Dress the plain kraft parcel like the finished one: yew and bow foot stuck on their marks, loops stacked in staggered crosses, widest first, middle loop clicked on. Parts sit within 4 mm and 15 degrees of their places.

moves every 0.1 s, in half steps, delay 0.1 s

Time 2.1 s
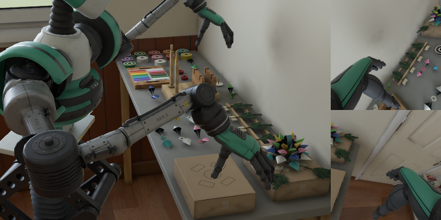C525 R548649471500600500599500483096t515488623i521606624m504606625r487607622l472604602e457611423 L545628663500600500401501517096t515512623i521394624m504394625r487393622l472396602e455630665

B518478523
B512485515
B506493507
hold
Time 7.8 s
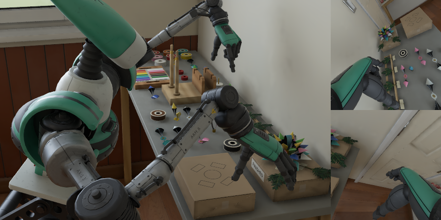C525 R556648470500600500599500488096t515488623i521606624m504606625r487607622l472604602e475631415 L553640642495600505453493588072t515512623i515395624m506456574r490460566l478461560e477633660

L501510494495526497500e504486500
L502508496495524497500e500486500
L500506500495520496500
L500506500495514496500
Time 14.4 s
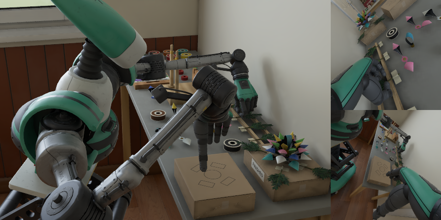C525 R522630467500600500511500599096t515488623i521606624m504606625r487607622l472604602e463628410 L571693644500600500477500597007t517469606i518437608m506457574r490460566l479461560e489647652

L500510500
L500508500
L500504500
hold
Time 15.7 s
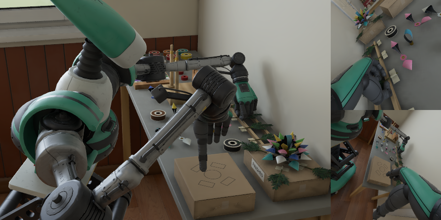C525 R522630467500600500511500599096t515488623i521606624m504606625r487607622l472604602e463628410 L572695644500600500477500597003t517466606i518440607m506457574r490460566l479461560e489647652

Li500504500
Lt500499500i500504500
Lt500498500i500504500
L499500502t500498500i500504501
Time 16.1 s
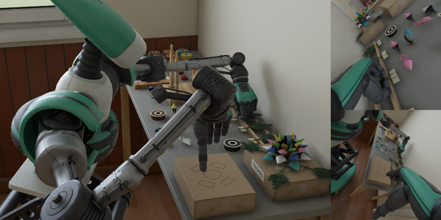C525 R522630467500600500511500599096t515488623i521606624m504606625r487607622l472604602e463628410 L572695644500600500477501597000t517463606i519443607m506457574r490460566l479461560e489647652

Lt500497500i500504501
Lt500497500i500504500
Lt500496500
Lt500500499i500502499
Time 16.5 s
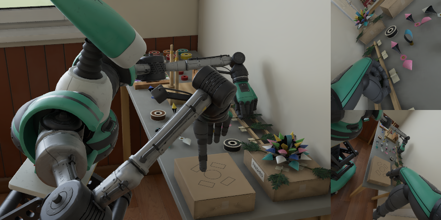C525 R522630467500600500511500599096t515488623i521606624m504606625r487607622l472604602e463628410 L572695644500600500477501597000t517461607i519447608m506457574r490460566l479461560e489647652

Lt501497497i501504497m500500497r500500497l500500498
Ll501500497
Li501504498m500500497r500500497
L500496500m500500497r500500497l501500497
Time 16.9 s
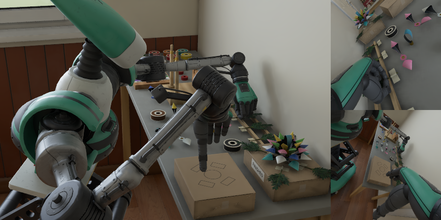C525 R522630467500600500511500599096t515488623i521606624m504606625r487607622l472604602e463628410 L572695644500600500477500597000t518462606i519447607m506457572r490460564l479461557e489647652

L496478498m500500497r500500497
L494458490500502500500t500496498m500500497r500500497l500500498
L481446465500508500500m500500497r500500497l500499498
L467442435500514500500
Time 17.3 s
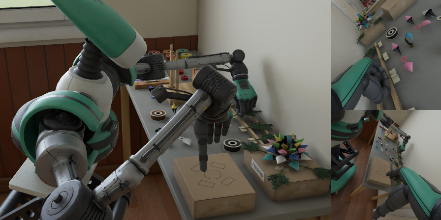C525 R522630467500600500511500599096t515488623i521606624m504606625r487607622l472604602e463628410 L571689642500600500478500598000t518462606i519447608m506457568r490460560l479461555e487645654

L455444412500520500500m500499498r500499498l500499498
L449448398500526500500
L447450393500526500500
L448452391499526502500m500500499r499498499l500499500
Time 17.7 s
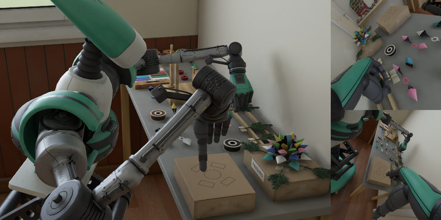C525 R522630467500600500511500599096t515488623i521606624m504606625r487607622l472604602e463628410 L561678624500600501494499600000t518462606i519447608m506456566r490459558l479459552e482642657

L451456388499524502500e508496497
L455464385497524501500
L459472381498526499500
L465482377497526501500
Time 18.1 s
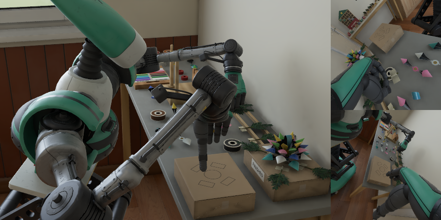C525 R522630467500600500511500599096t515488623i521606624m504606625r487607622l472604602e463628410 L551670600500600500511500599000t518462606i519447608m506456565r490458557l478459552e485643655

L473490374499526502500
L476496373500524500500
L479498372498524499500
L481500373498524499500
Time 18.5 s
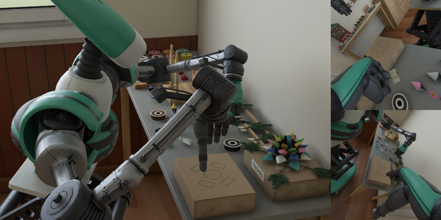C525 R522630467500600500511500599096t515488623i521606624m504606625r487607622l472604602e463628410 L545668574500600501529499596000t518462606i519447608m506456565r490458557l478459552e499651643

L486502371500526500500e571520416
L492502372500526500500e571512407
L503504373497524501500e564508398
L512508373497524501500e557504390
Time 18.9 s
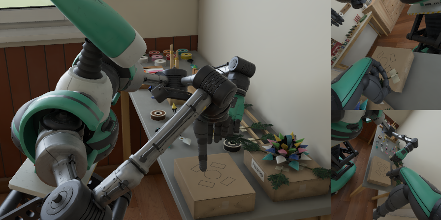C525 R522630467500600500511500599096t515488623i521606624m504606625r487607622l472604602e463628410 L543669547500600501547499588000t518462606i519447608m506456565r490458557l478459552e514655624

L518512374498526499500e551494385
L522516380498526499500
L521522395498520499500
L518526416498514499500
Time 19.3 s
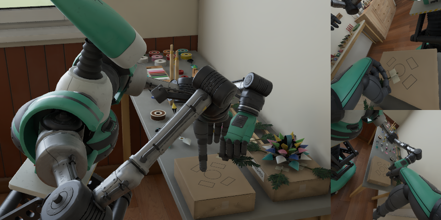C525 R522630467500600500511500599096t515488623i521606624m504606625r487607622l472604602e463628410 L547672521499600501562500578000t518462606i519447608m506456565r490458557l478459552e523653600

L512532452498508499500
L506532483
L502522501
L501508503
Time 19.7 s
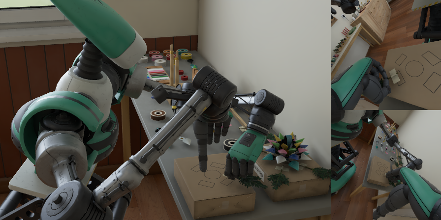C525 R522630467500600500511500599096t515488623i521606624m504606625r487607622l472604602e463628410 L549678512499600501566500575000t518462606i519447608m506456565r490458557l478459552e523654593

hold
hold
hold
hold
L498508504
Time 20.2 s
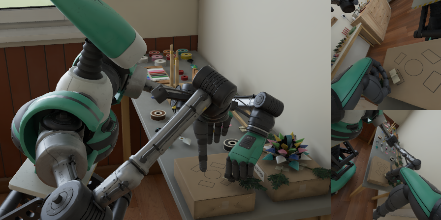C525 R522630467500600500511500599096t515488623i521606624m504606625r487607622l472604602e463628410 L549678513500600500566500575000t518462606i519447608m506456565r490458557l478459552e523654594

L497516505
L498520504500498500500
L499518502
L498512499
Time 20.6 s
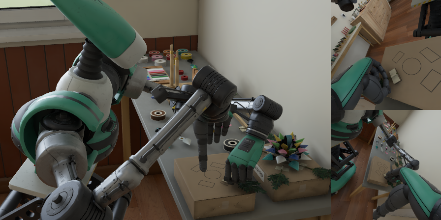C525 R522630467500600500511500599096t515488623i521606624m504606625r487607622l472604602e463628410 L549682513500600500565500576000t518462606i519447608m506456565r490458557l478459552e522656595

L498506499i500502499
L500502500t500499500i500501500
Lt500501500i500499500
L500500500t500502500
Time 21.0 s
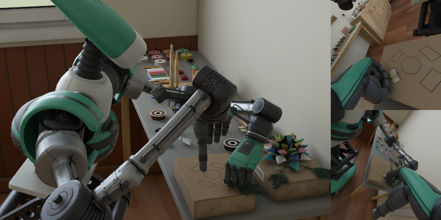C525 R522630467500600500511500599096t515488623i521606624m504606625r487607622l472604602e463628410 L549683513500600500565500576000t518462606i519447608m506456565r490458557l478459552e522656595

Lt500503500i500498500
Lt500506500i499492500m500501504r500502502l500500502
Lt500504500m500500506r500502504l500500503
Lm500500506r501503504l501502505
Lm500500505r500500505l500501503
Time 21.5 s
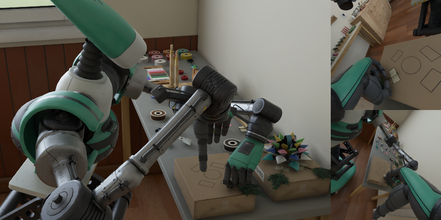C525 R522630467500600500511500599096t515488623i521606624m504606625r487607622l472604602e463628410 L549683513500600500565500576004t518467606i518439608m506456569r490460560l478459555e522656595

Lr500500504
Lm500500502r500499503l500500502
Lr500500502
Lm500500501
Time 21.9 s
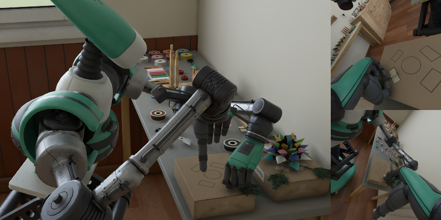C525 R522630467500600500511500599096t515488623i521606624m504606625r487607622l472604602e463628410 L549683513500600500565500576005t518467606i518439608m506457574r490460566l478460559e522656595

L499498502l501501501
L496494505
L492490507
L485490513
L481494517
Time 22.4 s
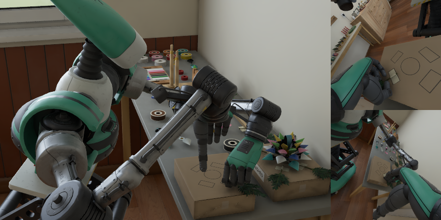C525 R522630467500600500511500599096t515488623i521606624m504606625r487607622l472604602e463628410 L548682514500600500565500576005t518468606i518439608m506457574r490460566l479461560e522656597

L482500516
L486502511
L493506506
L498508504
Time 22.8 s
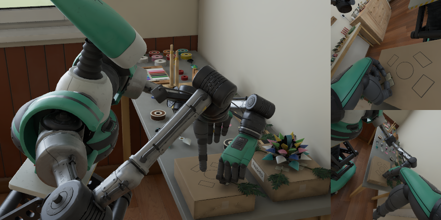C525 R522630467500600500511500599096t515488623i521606624m504606625r487607622l472604602e463628410 L544682517500600500565500576005t518468606i518439608m506457574r490460566l479461560e521658600

L500508500
L500506500
L500506500
L499506502
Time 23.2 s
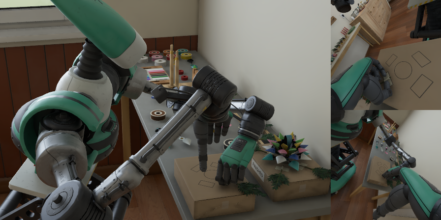C525 R522630467500600500511500599096t515488623i521606624m504606625r487607622l472604602e463628410 L544683517500600500565500576005t518468606i518439607m506457574r490460566l479461560e520658600

Li499499501
L500506500
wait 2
L501484503
L499464511501498498500t500502501i499498502
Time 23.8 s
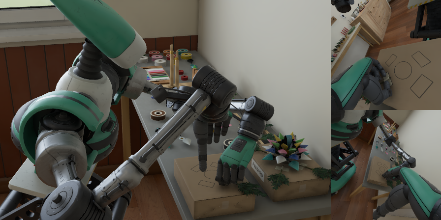C525 R522630467500600500511500599096t515488623i521606624m504606625r487607622l472604602e463628410 L544683517499600500565500576005t518468606i518438608m506457574r490460566l479461560e521658600

L495446539501490498500i500499500e501482540
L491444571500478500500t500501500e489486574
L493452599500472500500e474492596
L500464615500468500500e462494604
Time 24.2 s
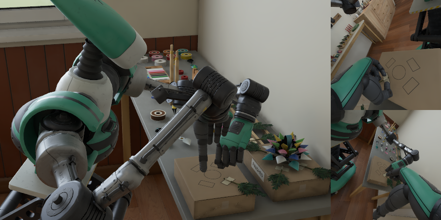C525 R522630467500600500511500599096t515488623i521606624m504606625r487607622l472604602e463628410 L543672530500600500555500584007t518469607i518437608m506457574r490460566l479461560e518655613

L518476621500464500500e455492605
L531484621501462503500e450488596
L543494618501464503500e451486581
L551500615502464501500e452484568
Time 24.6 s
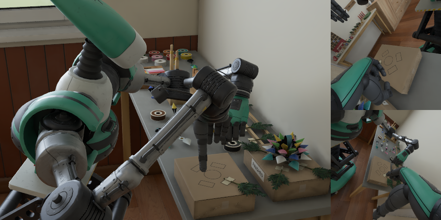C525 R522630467500600500511500599096t515488623i521606624m504606625r487607622l472604602e463628410 L547668552500600500534500594007t518469607i518437608m506457574r490460566l479461560e511654629

L560510611502464501500e458484555
L565516606500466500500
L572522601500466500500
L575528598503464499500
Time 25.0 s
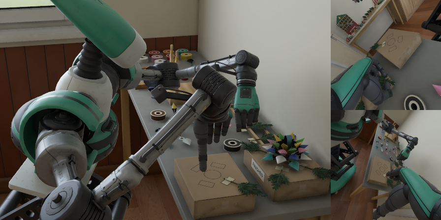C525 R522630467500600500511500599096t515488623i521606624m504606625r487607622l472604602e463628410 L562671578499600499506501600007t518469607i518437608m506457574r490460566l479461560e501651643

L576534592503464499500
L575536584500464500500
L568538572500470500500
L555540557501478498500
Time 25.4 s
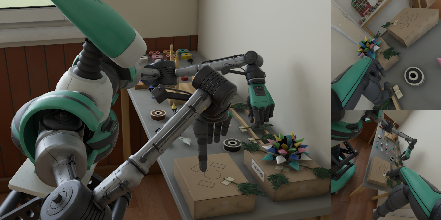C525 R522630467500600500511500599096t515488623i521606624m504606625r487607622l472604602e463628410 L577679596499600499481500598007t518469607i518437608m506457574r490460566l479461560e500650643

L531538532
L512534512
L502520501
hold
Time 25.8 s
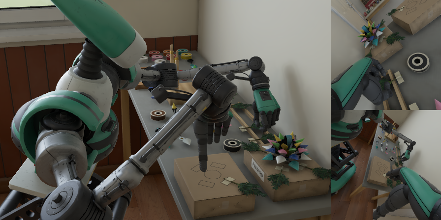C525 R522630467500600500511500599096t515488623i521606624m504606625r487607622l472604602e463628410 L582685600500600500477500597007t518469607i518437608m506457574r490460566l479461560e500652642

hold
hold
L501514494
L502530490
L502536492
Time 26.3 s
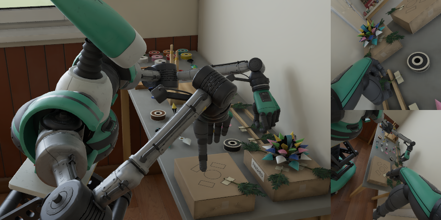C525 R522630467500600500511500599096t515488623i521606624m504606625r487607622l472604602e463628410 L582687600500600500477500597007t518469607i518437608m506457574r490460566l479461560e500653642

L501530498
L498522499
L498516499
L500510500
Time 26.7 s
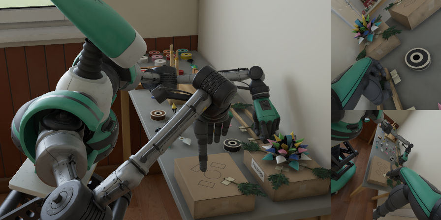C525 R522630467500600500511500599096t515488623i521606624m504606625r487607622l472604602e463628410 L582693599500600500477500597007t518469607i518437608m506457574r490460566l479461560e499655641

L500508500
hold
hold
hold
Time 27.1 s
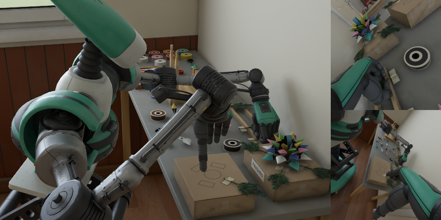C525 R522630467500600500511500599096t515488623i521606624m504606625r487607622l472604602e463628410 L582695599500600500477500597007t518469607i518437608m506457574r490460566l479461560e499655641

hold
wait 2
L499502502
Lt500497500i500502501
L500500500t500495500i500505501
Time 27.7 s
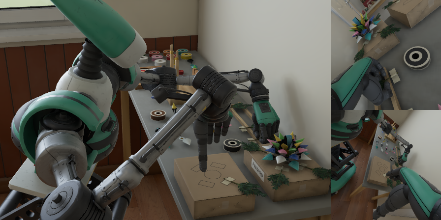C525 R522630467500600500511500599096t515488623i521606624m504606625r487607622l472604602e463628410 L582695599500600500477500597007t518469607i518437607m506457574r490460566l479461560e499655641

hold
Lt500497500i501505500
L499502502i501505500
Lt500499500i501505500
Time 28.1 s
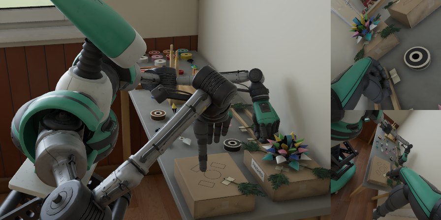C525 R522630467500600500511500599096t515488623i521606624m504606625r487607622l472604602e463628410 L582695599500600500477500597000t518464607i518442608m506457574r490460566l479461560e499655641

Lt500498500i500505500
Lt500497500
Lt500496500i500502500
Lt500500499i500501499
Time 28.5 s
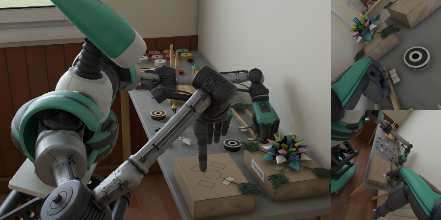C525 R522630467500600500511500599096t515488623i521606624m504606625r487607622l472604602e463628410 L582695599500600500477500597000t518462607i519448608m506457574r490460566l479461560e499655641

Lt501498498i501504498m500500498r500500498l500500498
Lt500497497i501504497m500500497r500500497
Li501504498m500500497r500500497l501500497
L500496500m500500497r500500497
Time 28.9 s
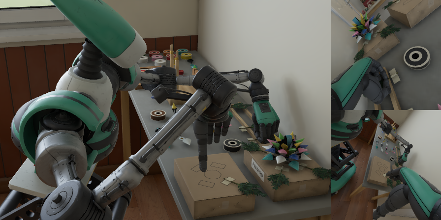C525 R522630467500600500511500599096t515488623i521606624m504606625r487607622l472604602e463628410 L582695599500600500477500597000t518462606i519448607m506457571r490460563l479461557e499655641

L500480500m500500497r500500497l501499498
L497460496500498500500m500500497r500500497l500500498
L486440482500490500500
L474430466500480500500t500497499m500500497r500499498l500500498
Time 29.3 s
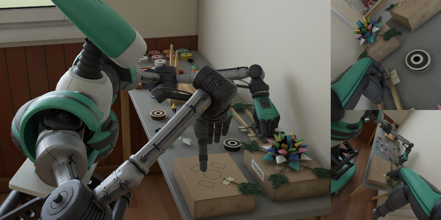C525 R522630467500600500511500599096t515488623i521606624m504606625r487607622l472604602e463628410 L581688597500600500474500597000t518462606i520448608m506457568r490460560l479461555e499653643

L462424449500468500500t500498499i500502499m500499498l500499499
L453424436500460500500m500499500r500498500
L445434425500456500500
L439448418500456500500i500503498l500500501
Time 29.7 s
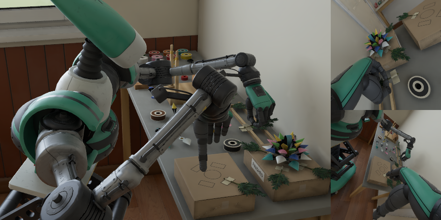C525 R522630467500600500511500599096t515488623i521606624m504606625r487607622l472604602e463628410 L572673585500600501450500587000t517462606i519448608m506456567r490458559l479460554e494650648

L434466411500456500500t500497499
L431484407498456499500i501504498l500499500
L432498406497456501500t501496498m500500499r499500499l500499499
L432506406497456501500m500500498r499500498
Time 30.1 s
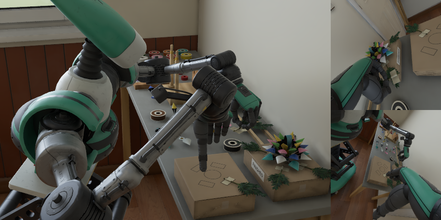C525 R522630467500600500511500599096t515488623i521606624m504606625r487607622l472604602e463628410 L557669566500600500426500567000t517462606i519448608m506456567r490458559l478459554e495650647

L433514408497458501500l500500499
L437522414497460501500r500499499e547530443
L449530429500466500500e542528445
L463536447500476500500
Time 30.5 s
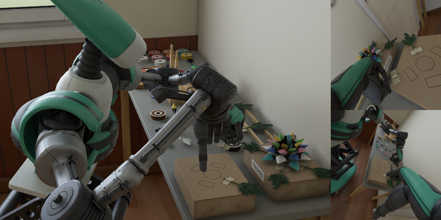C525 R522630467500600500511500599096t515488623i521606624m504606625r487607622l472604602e463628410 L545673548500600500410500544000t518462606i520448608m507456565r490458558l478459553e504656637

L478534472500488500500
L491532491
L500518500t500497499i500503498l501500500
Lt500498499m500500501r500501501
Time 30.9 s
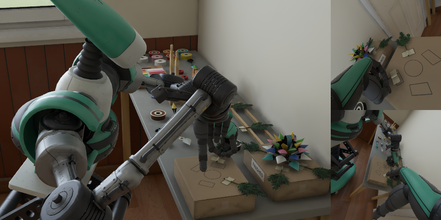C525 R522630467500600500511500599096t515488623i521606624m504606625r487607622l472604602e463628410 L542680545500600500408500539000t518463606i519448608m507456565r490457558l478459553e504659634

L500500500m500500502l501501501
Lr500501502
Lm500500502l500500501
L498504499500498500500
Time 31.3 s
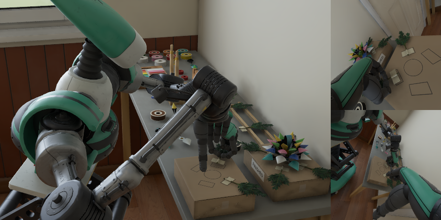C525 R522630467500600500511500599096t515488623i521606624m504606625r487607622l472604602e463628410 L542680545500600500408500539000t518463606i519448608m507456567r490459560l479460554e504659634

L497510496
L497514496
L500514500
L499512502
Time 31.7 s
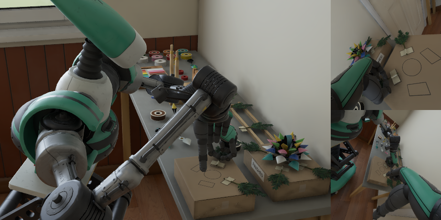C525 R522630467500600500511500599096t515488623i521606624m504606625r487607622l472604602e463628410 L542682544500600500408500539000t518463606i519448608m507456568r490459560l478459554e504660634

L499508502i500502499
L500504500t500499500i500501500
Lt500501500i500499500
Lt500502500
